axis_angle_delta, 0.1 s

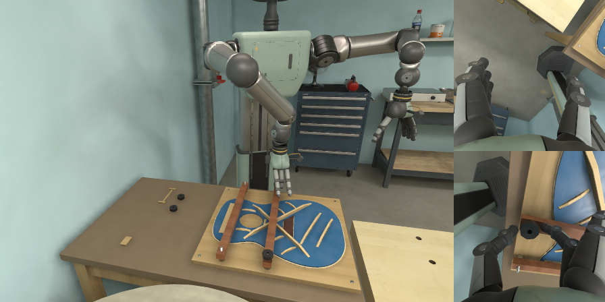R 298 -23 77, 0 0 -100, 99 -12 0, 38, tips 0 -29 145, 23 101 131, 0 27 147, -23 103 129. L 371 415 276, -1 1 -100, 0 -100 -1, 126, tips 0 76 145, 23 -74 147, 0 -74 147, -23 -74 147. Base. Camera 1226 -391 670, -90 15 -41, 17 98 -3

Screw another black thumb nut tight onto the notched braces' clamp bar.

right position: 0.0 -0.1 0.0; rotation: 0.05 0.15 -0.99 0.3; gripper: 3.4; thumb: 0.0 0.3 0.0; index: 0.0 0.2 -0.2; middle: 0.0 -0.4 0.0; ring: 0.0 0.0 0.0
left position: 0.0 -0.1 0.0
base: 0.0 0.0 0.0
